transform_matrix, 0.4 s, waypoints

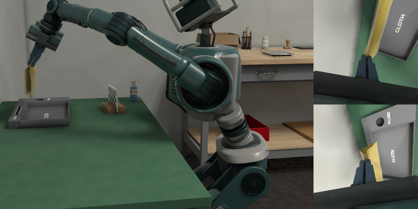R 671 -155 1070, 45 9 -89, -87 -15 -46, 2. L 637 44 1067, 46 9 -88, -87 -15 -47, 2. Base. Camera 182 1578 1285, 1 -97 -23, -100 -1 1
right matrix: 0.178 -0.873 0.455 0.671 -0.984 -0.151 0.095 -0.155 -0.014 -0.464 -0.886 1.070; gripper: 0.002
left matrix: 0.171 -0.872 0.458 0.637 -0.985 -0.147 0.088 0.044 -0.010 -0.467 -0.884 1.067; gripper: 0.002
base: 0.000 0.000 0.000

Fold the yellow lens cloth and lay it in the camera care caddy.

right matrix: 0.195 -0.835 0.514 0.707 -0.981 -0.166 0.104 -0.158 -0.002 -0.524 -0.852 1.009; gripper: 0.004
left matrix: 0.197 -0.838 0.509 0.667 -0.980 -0.169 0.102 0.042 0.001 -0.519 -0.855 1.006; gripper: 0.000
